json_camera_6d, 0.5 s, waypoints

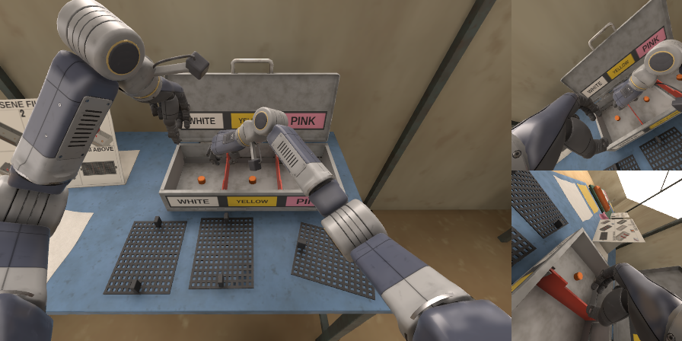R -100 -31 730, -11 41 91, -99 -10 -7, 28, tips 15 26 124, 24 68 126, 6 68 125, -10 40 63, -22 40 56. L -167 -89 500, 0 71 71, 0 71 -71, 40, tips 15 -19 125, 24 -74 126, 6 -74 125, -10 -40 66, -21 -39 60. Base. Head 0 45. Camera 616, 0 -70 -71
{"right": {"position": [-0.100, -0.031, 0.730], "rotation": [-0.059, 0.909, -0.413, -0.992, -0.098, -0.074], "gripper": 0.028, "thumb": [0.015, 0.026, 0.124], "index": [0.024, 0.068, 0.126], "middle": [0.006, 0.068, 0.125], "ring": [-0.010, 0.040, 0.063], "little": [-0.022, 0.040, 0.056]}, "left": {"position": [-0.167, -0.089, 0.500], "rotation": [1.000, -0.001, 0.001, 0.001, 0.708, -0.706], "gripper": 0.040, "thumb": [0.015, -0.019, 0.125], "index": [0.024, -0.074, 0.126], "middle": [0.006, -0.074, 0.125], "ring": [-0.010, -0.040, 0.066], "little": [-0.021, -0.039, 0.060]}, "base": [0.000, 0.000, 0.000], "head": [-0.002, 0.786]}

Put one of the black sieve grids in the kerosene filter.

{"right": {"position": [-0.088, 0.066, 0.619], "rotation": [0.006, 0.984, -0.176, -0.998, -0.006, -0.068], "gripper": 0.028, "thumb": [0.015, 0.025, 0.124], "index": [0.023, 0.069, 0.126], "middle": [0.007, 0.069, 0.126], "ring": [-0.010, 0.041, 0.066], "little": [-0.021, 0.040, 0.059]}, "left": {"position": [-0.167, -0.089, 0.500], "rotation": [1.000, 0.000, 0.002, 0.001, 0.708, -0.706], "gripper": 0.040, "thumb": [0.015, -0.018, 0.125], "index": [0.024, -0.074, 0.126], "middle": [0.006, -0.074, 0.125], "ring": [-0.010, -0.041, 0.066], "little": [-0.021, -0.039, 0.060]}, "base": [0.000, 0.000, 0.000], "head": [-0.003, 0.786]}
